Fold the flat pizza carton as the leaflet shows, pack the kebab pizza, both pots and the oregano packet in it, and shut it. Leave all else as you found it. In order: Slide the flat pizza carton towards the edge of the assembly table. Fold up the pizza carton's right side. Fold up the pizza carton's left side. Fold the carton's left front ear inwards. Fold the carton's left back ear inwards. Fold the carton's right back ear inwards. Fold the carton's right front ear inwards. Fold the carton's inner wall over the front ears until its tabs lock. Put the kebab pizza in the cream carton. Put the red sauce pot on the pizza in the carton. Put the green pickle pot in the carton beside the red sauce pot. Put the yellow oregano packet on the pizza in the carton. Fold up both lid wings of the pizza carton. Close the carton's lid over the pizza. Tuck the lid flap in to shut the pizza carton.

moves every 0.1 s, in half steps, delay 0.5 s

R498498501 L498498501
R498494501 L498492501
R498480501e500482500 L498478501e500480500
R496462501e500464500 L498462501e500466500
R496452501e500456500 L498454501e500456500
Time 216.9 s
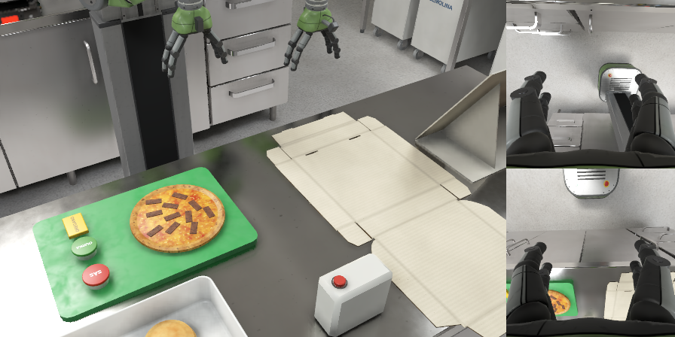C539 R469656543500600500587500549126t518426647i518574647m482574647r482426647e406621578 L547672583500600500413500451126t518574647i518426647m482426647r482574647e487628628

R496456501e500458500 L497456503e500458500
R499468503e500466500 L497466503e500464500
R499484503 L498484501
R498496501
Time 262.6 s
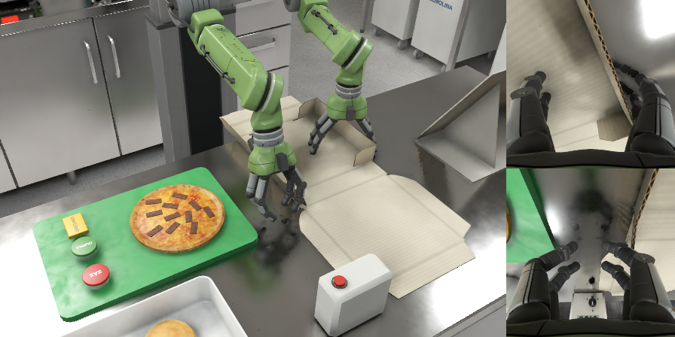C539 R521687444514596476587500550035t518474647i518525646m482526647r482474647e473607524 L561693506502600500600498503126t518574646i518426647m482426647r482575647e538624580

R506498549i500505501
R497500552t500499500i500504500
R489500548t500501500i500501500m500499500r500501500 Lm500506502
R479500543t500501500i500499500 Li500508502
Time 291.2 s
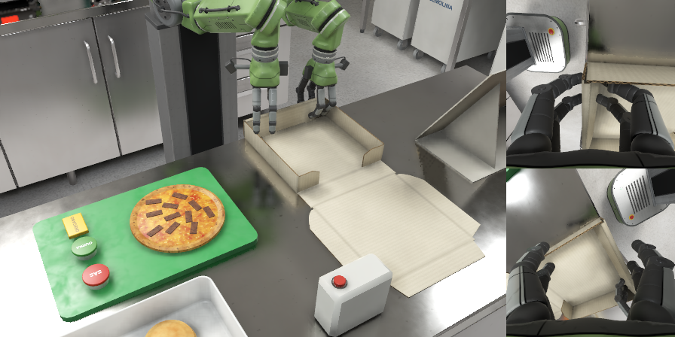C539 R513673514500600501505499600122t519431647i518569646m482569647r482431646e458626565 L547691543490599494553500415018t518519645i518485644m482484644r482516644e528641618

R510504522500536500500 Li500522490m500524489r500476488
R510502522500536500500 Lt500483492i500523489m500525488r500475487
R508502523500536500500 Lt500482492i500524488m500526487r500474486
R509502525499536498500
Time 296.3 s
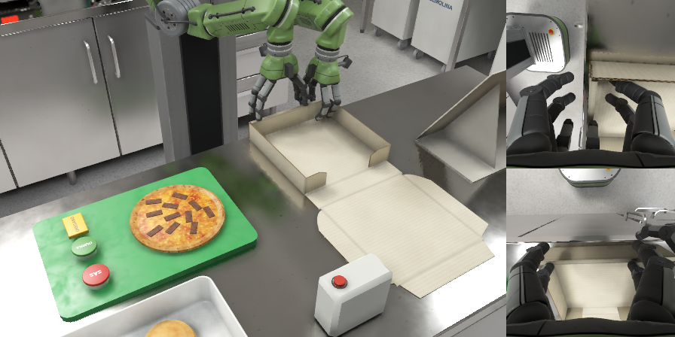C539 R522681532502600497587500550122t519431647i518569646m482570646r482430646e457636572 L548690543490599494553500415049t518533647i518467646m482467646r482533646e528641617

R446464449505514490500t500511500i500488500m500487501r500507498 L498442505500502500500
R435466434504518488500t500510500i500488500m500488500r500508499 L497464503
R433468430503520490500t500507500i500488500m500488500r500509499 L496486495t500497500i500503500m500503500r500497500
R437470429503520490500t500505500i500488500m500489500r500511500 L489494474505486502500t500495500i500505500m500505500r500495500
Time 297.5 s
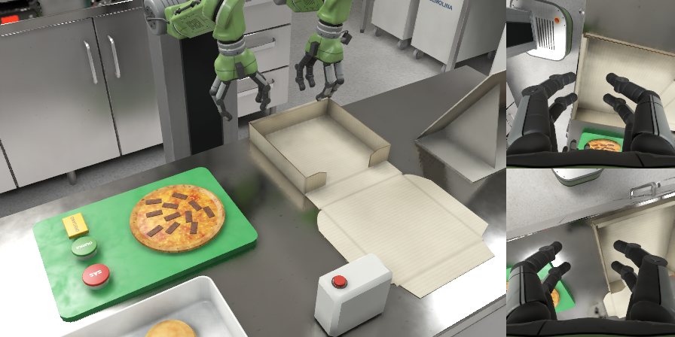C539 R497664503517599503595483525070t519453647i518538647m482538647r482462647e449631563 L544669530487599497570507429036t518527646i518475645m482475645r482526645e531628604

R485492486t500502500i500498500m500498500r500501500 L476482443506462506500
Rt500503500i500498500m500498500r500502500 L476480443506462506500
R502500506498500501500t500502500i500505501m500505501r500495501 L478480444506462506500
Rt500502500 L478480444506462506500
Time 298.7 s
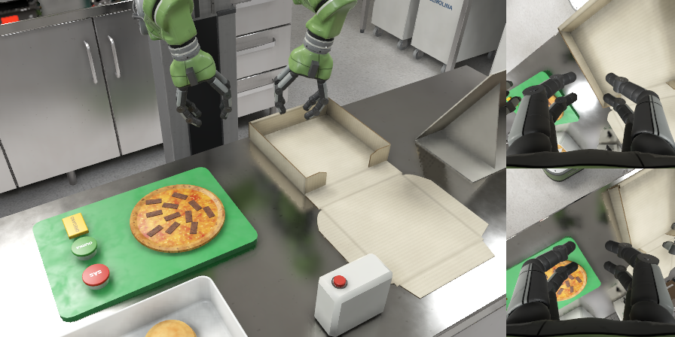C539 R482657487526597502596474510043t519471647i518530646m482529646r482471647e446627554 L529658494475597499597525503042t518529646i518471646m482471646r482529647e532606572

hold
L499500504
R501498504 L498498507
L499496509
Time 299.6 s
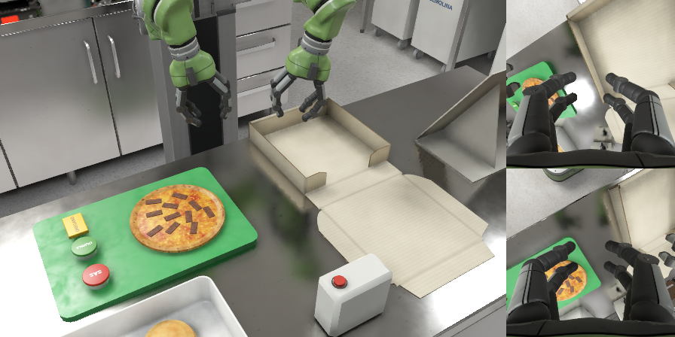C539 R482657487526597503596474510043t519471647i518530646m482529646r482471647e446627554 L527657491475597498596525510042t518529646i518471646m482471646r482529647e532603569

R499522503e501524497 L501522504e502524499
R499538504e501540497 L499538504e502538499
R501548504e501548497 L499548503e501546497
R501550502e501550497 L501552502e501548497
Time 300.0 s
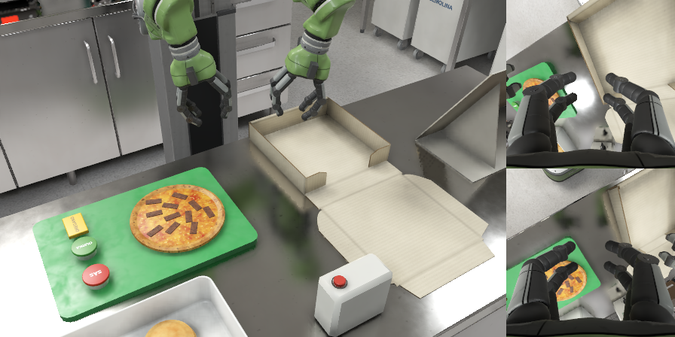C539 R482657487526597502596474510043t519471647i518530646m482529646r482471647e446627554 L527657491475597498596525510042t518529646i518471646m482471646r482529647e532603569

R501546502e501548497 L501546502e502546499
R501536504e501540496 L501534504e502540499
R501518504e501524496 L499518504
hold
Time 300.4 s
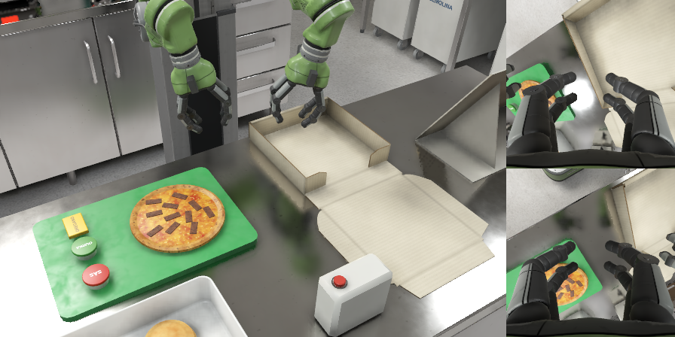C539 R482663487526597503596474510043t519471647i518530646m482529646r482471647e445632554 L527663492475597498596526510042t518529646i518471646m482471646r482529647e532608569

hold
L501498504
hold
hold
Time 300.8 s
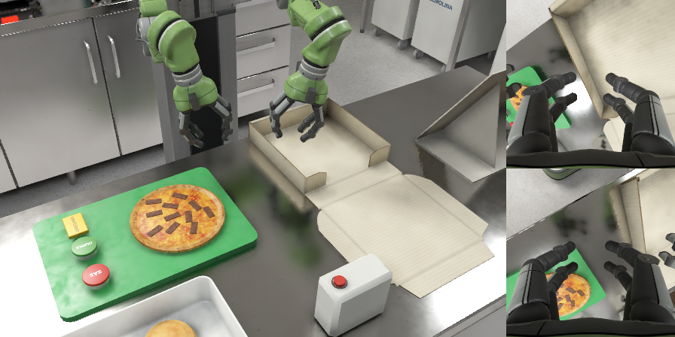C539 R482673487526597503596474510043t519471647i518530646m482529646r482471647e446643554 L527672491475597498596525510042t518529646i518471646m482471646r482529647e532619569

B502496500
B505488500
B510476499
B514465499
B517456499
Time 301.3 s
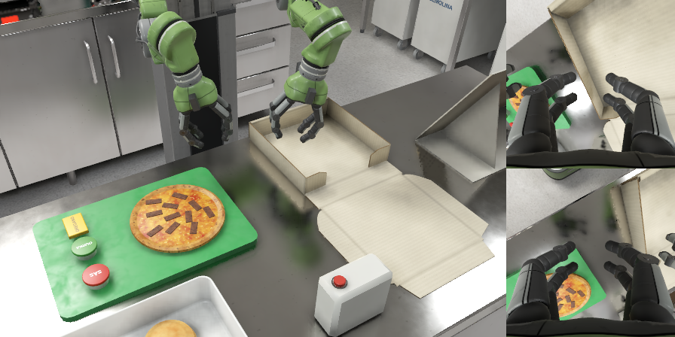C539 R482672487526597502596474510043t519471647i518530646m482529646r482471647e446643554 L527672491475597498596525510042t518529646i518471646m482471646r482529647e532618569

B520449498
B522445498
B523443498
B522444499
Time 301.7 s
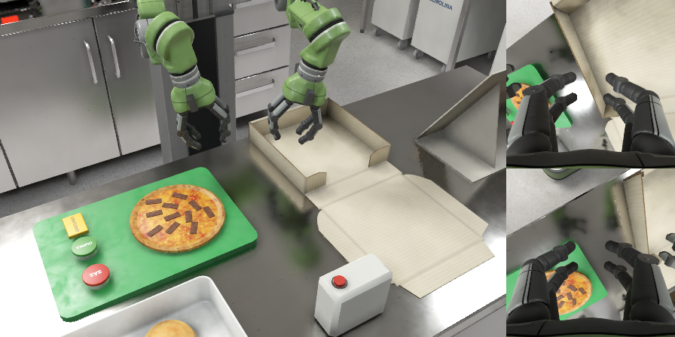C539 R479672483525597502596474510043t519471647i518530646m482529646r482471647e440643546 L524672487474597497596526509042t518529646i518471646m482471646r482529647e526618561

B521447498
B519453498
B516461499
B512470499
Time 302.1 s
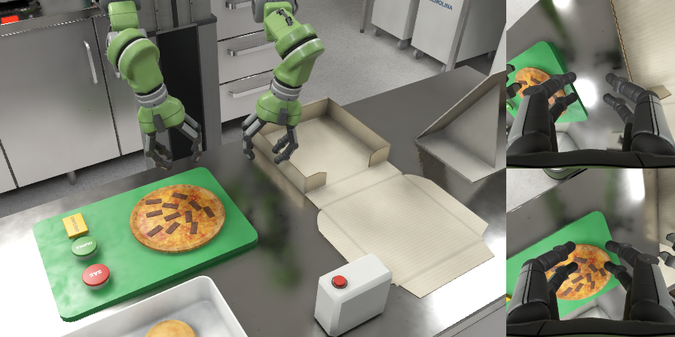C539 R464672465526597502596474509043t519471647i518530646m482529646r482471647e428643532 L510672469475597498596526509042t518529646i518471646m482471646r482529647e514618547

B508481499
B503492500
hold
hold
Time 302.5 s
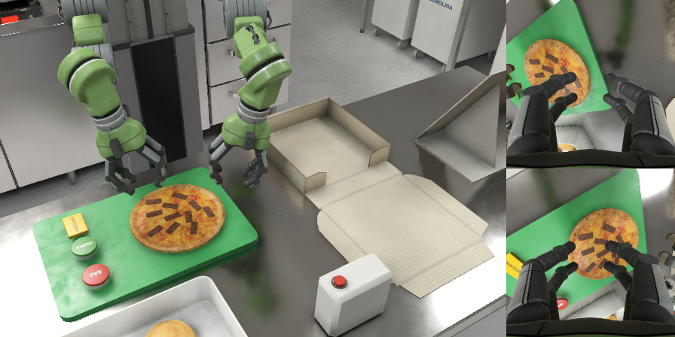C539 R447673444526596502596474508043t519471647i518530646m482529646r482471647e410643510 L492672448475597498596525509042t518529646i518471646m482471646r482529647e497619525

hold
hold
hold
hold
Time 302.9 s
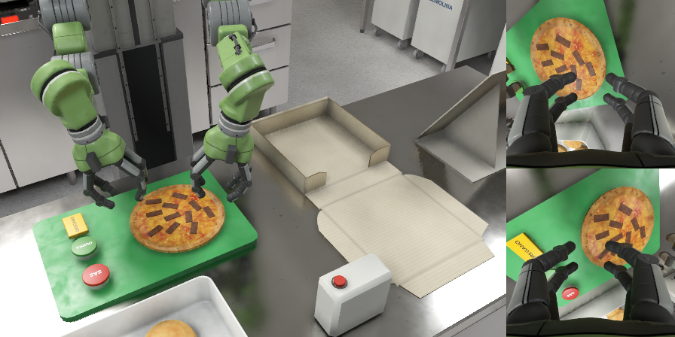C539 R442673438526596502596474508043t519471647i518530646m482529646r482471647e407643506 L487672442475597499596525508042t518529646i518471646m482471646r482529647e493619520

hold
hold
hold
R507530508 L503530508
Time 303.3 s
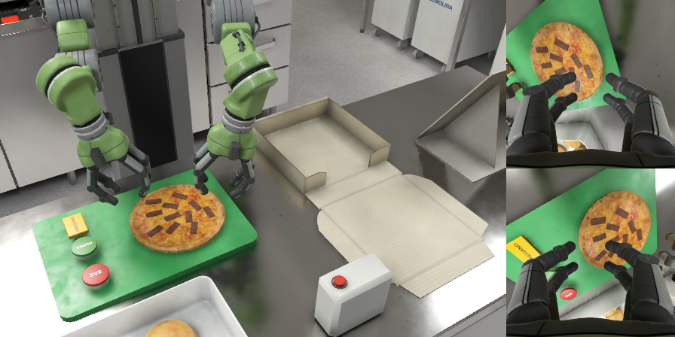C539 R443672440526597502596474509043t519471647i518530646m482529646r482471647e407643506 L488672443474597498596526508042t518529646i518471646m482471646r482529647e493618520

R510562509e500528517 L501564510498500501500
R511570509 L499572509
R513554506 L493554505
R518534504 L484534501
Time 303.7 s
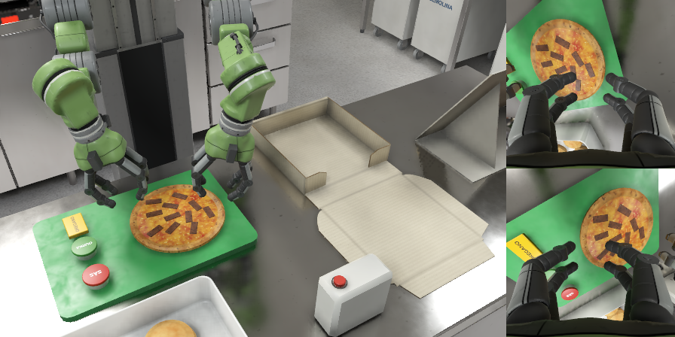C539 R442672439526597502596474508043t519471647i518530646m482529646r482471647e407643506 L488672443475597498596525508042t518529646i518471646m482471646r482529647e493618520

R526516508498502501500 L480518503500502500500
R531504523498510501500 L498506511500510500500
R535500541500516500500 L522500522499518498500
R539502552500520500500i500499500m500499500r500502500 L537500527497522499500
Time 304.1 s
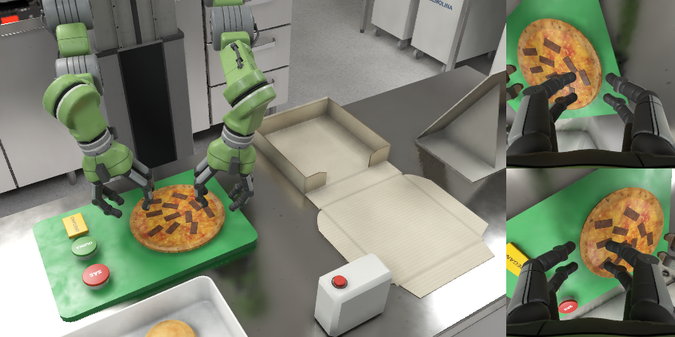C539 R444684440526597503596474508043t519471647i518530646m482529646r482471647e407648509 L488684444474597498596526508042t518529646i518471646m482471646r482529647e493624522

R540500554500520500500t500506499i500494499m500494499r500507499 L538500529500522500500
R538500555500522500500t500508498i500491498m500491498r500509498 L533500533500524500500r500497500
R532500555500522500500r500509498 L524500538500524500500t500499500r500496500
R522498558500518500500t500507499i500494499m500494499r500509498 L511500543501520502500r500495500
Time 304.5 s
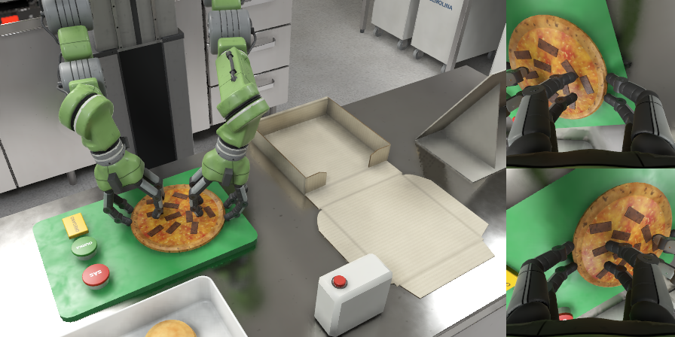C539 R449687441525597501597475506045t519468647i518530646m482529646r482469647e408650510 L486687444474597499597526505043t518530647i518471646m482471646r482531647e492625522

R512496559501514497500i500498500m500498500r500507499 L499500547503514503500r500494499
R502496561501512496500t500504500i500501501m500501501r500505499 L489500548503510503500i500501500m500501500r500495499
R496496561500508494500t500503499i500504501m500503501r500503499 L483502548502506506500t500494499i500507499m500507499r500491498
R489496561498506494500t500502500i500504501m500504501r500502500 L480502547502506506500t500492498i500509498m500509498r500488498
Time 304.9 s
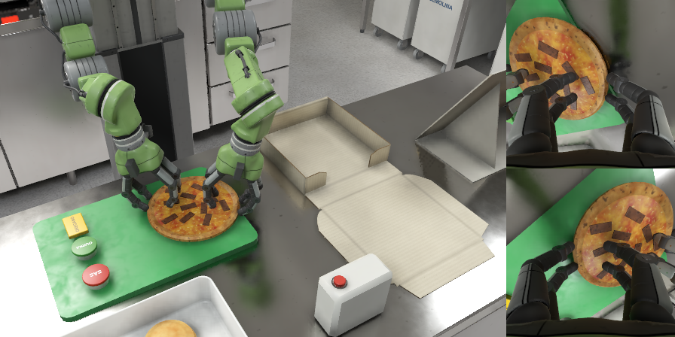C539 R456688452524597497597475492039t519470646i518525645m482525645r482472646e408653518 L493688449476597502596525490043t518530647i518471646m482471646r482533647e495627524

R486496558498506494500i500504501m500504501r500502500 L480502545502506506500
R488498551501506496500r500502500 L481500538502506506500t500493499i500505499m500505499r500489499
R489500542501506496500t500503499 L487502530504504505500i500501500m500501500r500490499
R484502527500502494500i500502500m500502500 L500506517505502507500r500493499
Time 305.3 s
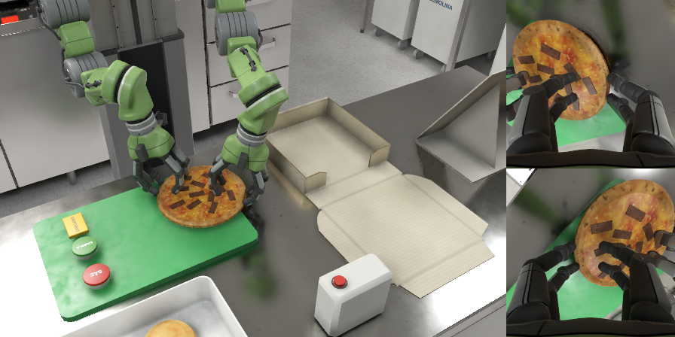C539 R459688463524597494595475480033t519471647i518520645m482520645r482473646e404655527 L495687458475597505595525479044t518531647i518471646m482471646r482535647e495630531

R480506515499500490500 L512510504504502511500t500499500i500498501m500498501r500496499
R484516508498500488500t500501500r500501500 L513520500505500515500t500502501i500497501m500497501r500499500
R492520503495500487500t500498500i500503500m500504500r500497500 L506524500505500515500t500502501i500498501m500498501r500500501
R503512501496500489500 L497514503502500512500t500500501i500500501m500500501
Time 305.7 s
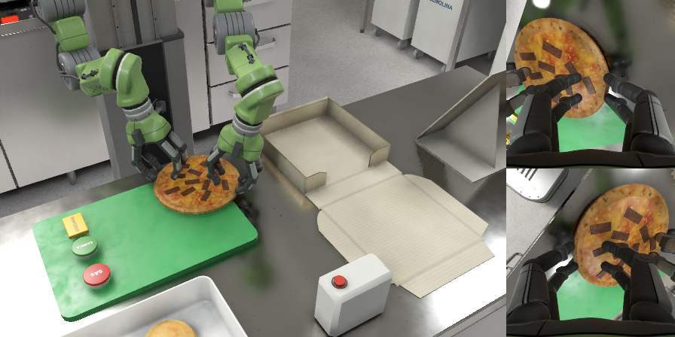C539 R456687475527596492593472476039t519470647i518525646m482524646r482471647e397656538 L492687466473596506593528475030t518526646i518480645m482479645r482530646e493633538

R509504501497500492500r500498500 L490506508503500508500t500504500i500494501m500494501r500502500
R512500498498500494500i500502501 L486504509502500506500t500505500i500491501m500491501r500504500
R512498498498500494500 L486502507501500504500i500490501m500490501r500504500
R506490498 L491492503i500493501m500493501
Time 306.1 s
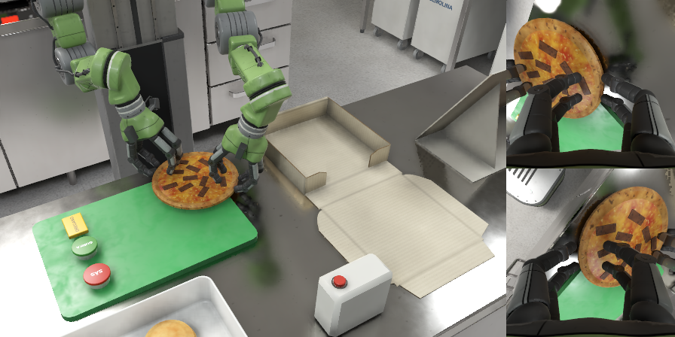C539 R453690479534593491590464476039t519472646i518527646m482526646r482473647e392657547 L493689468465593509590536476030t518524646i518478645m482478645r482526646e497633536

R503482501t500501501 L496482501i500498500m500498500
R501474502i500499500 L499474503i500502500m500502500r500499500
R501470502r500503500 L499470503r500498500
R501466502r500504500 L499466503t500499500r500497500
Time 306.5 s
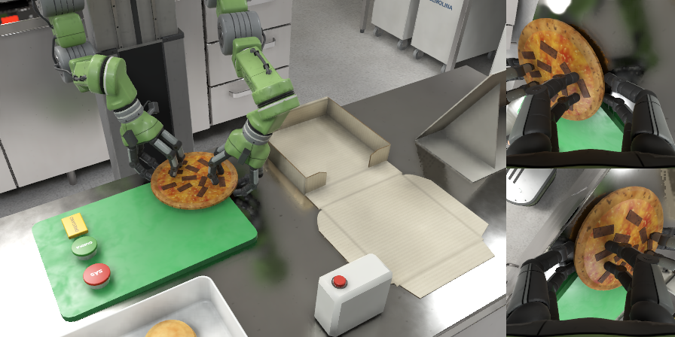C539 R455691478539591489588459476043t519470646i518529646m482529646r482470647e391657548 L491690468460591511588542476038t518528646i518473646m482473646r482528646e497633536

R501464502r500505499 L499464503
R501476502 L499474503r500496500
R501490502r500505499 Lt500498500r500495500
Rt500502499r500505499
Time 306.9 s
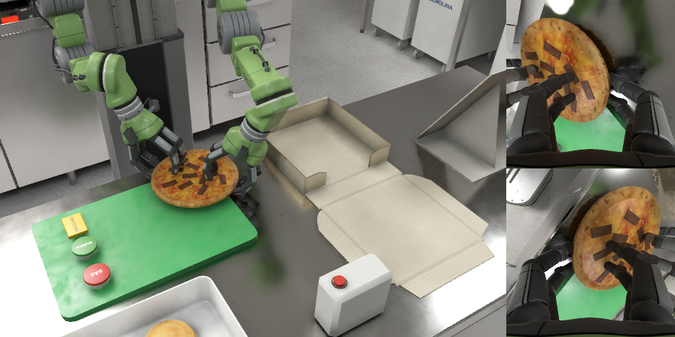C539 R455687478541591489588458477044t519470647i518530647m482530646r482468647e392657546 L490687468459591511588542476045t518530646i518469647m482469647r482533647e497631537

Lt500497500r500494500
R504494505r500505499 L503496503r500494499
R524478515r500506499 L524478513m500501500
R548460523 L546460524
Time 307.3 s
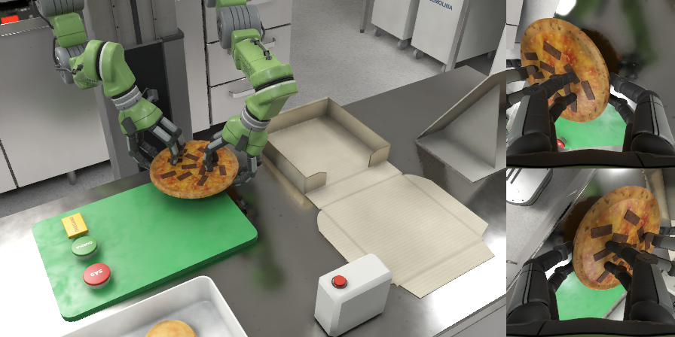C539 R455681478541591488588458477044t519470647i518530647m482530646r482469647e393657545 L490681469460591511588542476045t518531647i518470647m482470647r482532647e497628537

R564456531500500500500 L562456532r500494499
R571466533 L567466534r500494498
R574480536e516502480 L571480535t500497499e528458514
R576490535r500506499e532504470 L574490536m500502499e530462513
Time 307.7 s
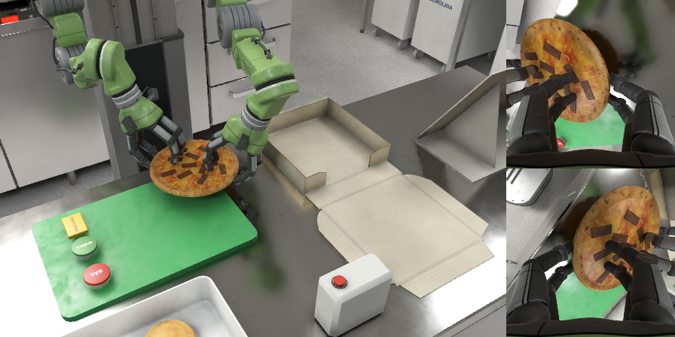C539 R456681478541591489588458476043t519470647i518530647m482530646r482469647e393657545 L491681469459591511587542476044t518530647i518470647m482470647r482531647e497628537

R576496535t499503499 L574496536
R576498535m500500501 L574500536
R576498535 L576498535
R574500536 L574500538m500501500
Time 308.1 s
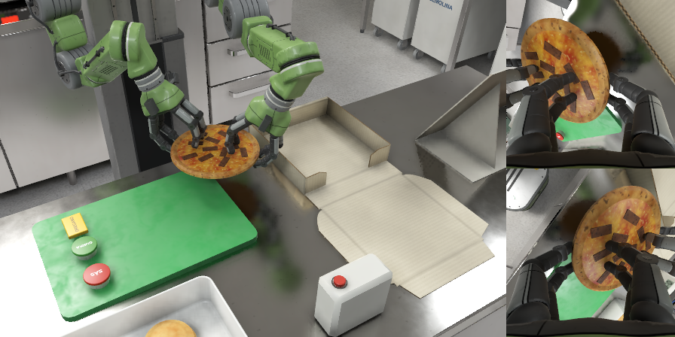C539 R471673485541591488587458476044t519470647i518530647m482530646r482470647e397656537 L506673476459591511587542476043t518530647i518470647m482470647r482530647e503621540

R574500536i500499499m500499500r500506498 L573500538
R574500536t501503500 L572500536r500494499
R574500536 L574498536m500500501
R573500534r500507499 L574500536500502500500
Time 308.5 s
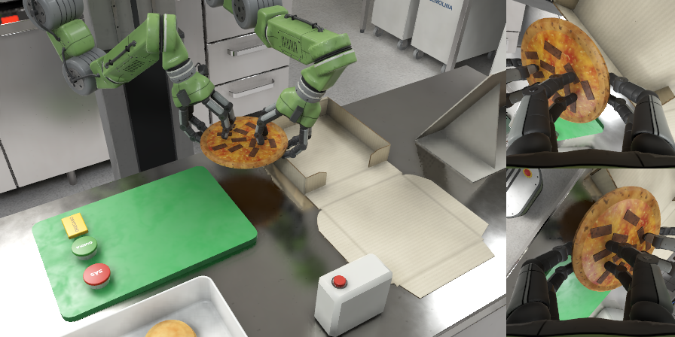C539 R488673492541591488588458476044t518470646i518530647m482530647r482470647e405657532 L522673483459591511587542476043t518529647i518470647m482471646r482530646e509618543

R573498534t500502500 L574500536
R573498534i500500501 L574500536t500498500
R574498536m500498500 L572498536m500500499
R571500535 L569502535
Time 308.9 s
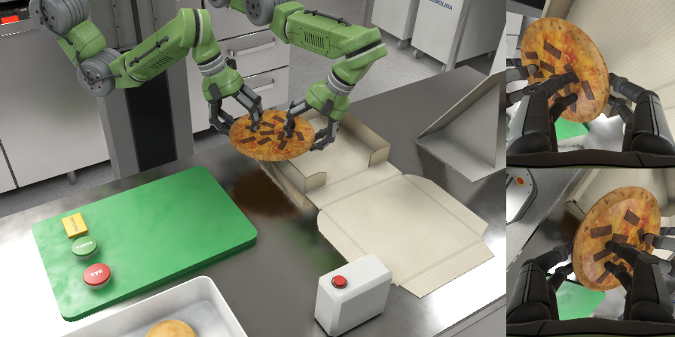C539 R502673499540591488588458476043t518471646i518529646m482530647r482470646e413656531 L536673489459591511587542476043t518529647i518470647m482471646r482530646e514617544

R561512530 L559512530
R546526522500500500500t500499499i500502500m500501500r500504499 L545524525t500501499i500498500m500497500r500497499
R527538510501502504500i500503500 L520538514498500494500e508524506
R511544502503500508500t500499499r500503499 L498544507498500488500t500502500i500498500e487532511
